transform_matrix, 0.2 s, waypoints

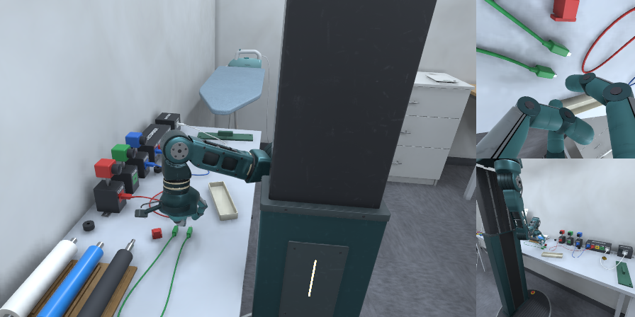R 12 306 60, 50 0 -86, 86 -1 50, 32, tips 0 29 107, 19 11 152, -19 11 152. Base. Camera -679 122 596, 89 7 -45, 10 -99 4
matrix: 0.009 0.865 0.502 0.012 1.000 -0.008 -0.005 0.306 0.000 0.502 -0.865 0.060; gripper: 0.032; thumb: 0.000 0.029 0.107; index: 0.019 0.011 0.152; middle: -0.019 0.011 0.152
base: 0.000 0.000 0.000

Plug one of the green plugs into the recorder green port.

matrix: 0.008 0.867 0.499 0.012 1.000 -0.008 -0.001 0.306 0.004 0.499 -0.867 0.060; gripper: 0.027; thumb: 0.000 0.019 0.127; index: 0.020 0.012 0.152; middle: -0.016 0.009 0.152
base: -0.001 0.000 0.000
